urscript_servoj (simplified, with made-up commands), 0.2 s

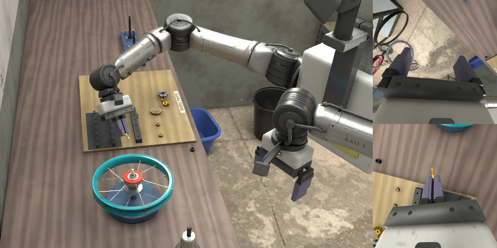R joints 105 70 -113 84 -45 72 -80, 527 -427 930, 7 62 -78, 99 -11 0, 2. L joints 122 32 -98 94 118 -97 62, 500 136 1140, 0 0 -100, 0 -100 0, 94. Torso joints 223. Base. Camera 1157 561 1830, -54 -60 -60, -77 64 5
right: servoj([1.8255, 1.2202, -1.9676, 1.4706, -0.7917, 1.2491, -1.3989])
right: rq_move(249)
left: servoj([2.1356, 0.5574, -1.7128, 1.6422, 2.0582, -1.6991, 1.0823])
left: rq_move(0)
set_torso([0.223])
set_base([0.000, 0.000, 0.0000])

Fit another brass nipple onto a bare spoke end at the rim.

right: servoj([1.6269, 1.1733, -1.8620, 1.3960, -0.4696, 1.0701, -1.5365])
right: rq_move(254)
set_base([0.000, 0.000, 0.0001])
